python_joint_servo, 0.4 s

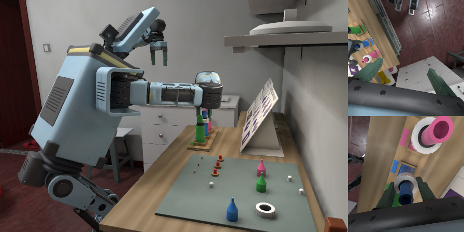R joints 114 35 -80 93 85 -96 166, 554 -182 117, 0 0 -100, 94 -34 0, 51. L joints 146 24 -76 84 113 -115 68, 484 120 402, 0 0 -100, 0 100 0, 110. Torso joints 355. Base. Camera -384 -1179 476, 58 78 -24, 80 -60 -3
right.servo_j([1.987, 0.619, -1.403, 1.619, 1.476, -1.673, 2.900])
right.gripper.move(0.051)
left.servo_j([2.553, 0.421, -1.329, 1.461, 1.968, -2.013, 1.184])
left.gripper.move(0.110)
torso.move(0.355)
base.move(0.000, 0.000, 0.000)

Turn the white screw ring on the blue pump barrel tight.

right.servo_j([1.982, 0.617, -1.397, 1.621, 1.473, -1.677, 2.986])
right.gripper.move(0.041)
base.move(0.000, 0.000, -0.001)
